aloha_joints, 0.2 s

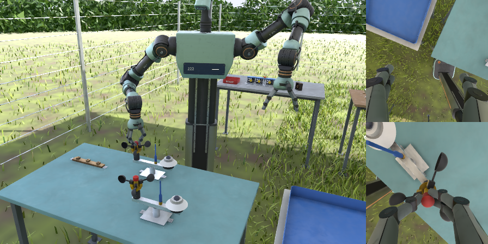R joints -27 42 121 37 -87 77, 294 -359 180, 1 0 -100, 55 -84 0, 12, tips 0 -16 144, 12 10 145, -12 16 147. L joints -21 136 122 121 -49 119, 412 362 451, 0 0 -100, 0 -100 0, 126, tips 0 75 145, 12 -74 147, -12 -74 147. Torso joints 929. Base. Camera 1764 -28 885, -93 -5 -36, -6 100 2
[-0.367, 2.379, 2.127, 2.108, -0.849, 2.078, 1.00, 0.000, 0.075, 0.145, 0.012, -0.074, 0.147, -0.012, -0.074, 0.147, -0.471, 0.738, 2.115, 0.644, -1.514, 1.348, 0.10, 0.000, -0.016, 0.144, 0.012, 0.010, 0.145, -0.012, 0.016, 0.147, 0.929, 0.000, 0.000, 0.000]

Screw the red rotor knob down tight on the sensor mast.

[-0.357, 2.369, 2.137, 2.094, -0.856, 2.091, 1.00, 0.000, 0.075, 0.145, 0.012, -0.074, 0.147, -0.012, -0.074, 0.147, -0.489, 0.762, 2.122, 0.655, -1.496, 1.829, 0.00, 0.000, 0.017, 0.125, 0.012, -0.011, 0.134, -0.012, -0.016, 0.130, 0.929, 0.000, 0.000, -0.001]
